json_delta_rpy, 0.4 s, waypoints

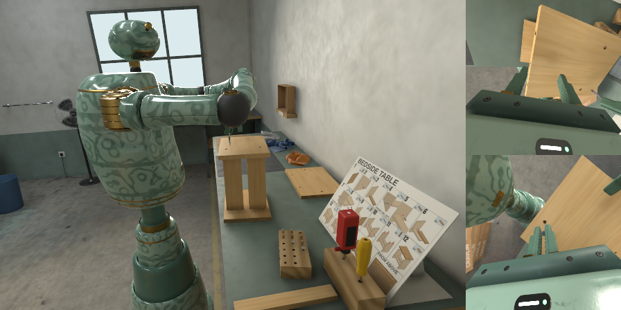R 343 13 1197, -30 29 -91, 70 71 0, 8. L 407 187 1161, 1 -29 -96, -8 -95 29, 60. Base. Camera 284 -994 1443, 7 94 -32, 99 -9 -7

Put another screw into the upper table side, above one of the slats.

{"right": {"position": {"x": -3.6, "y": 4.5, "z": -2.4}, "grip": 0.00}, "left": {"position": {"x": 0.0, "y": -0.4, "z": 0.1}}, "base": {"forward": -0.1, "left": 0.0, "turn_left": 0.0}}
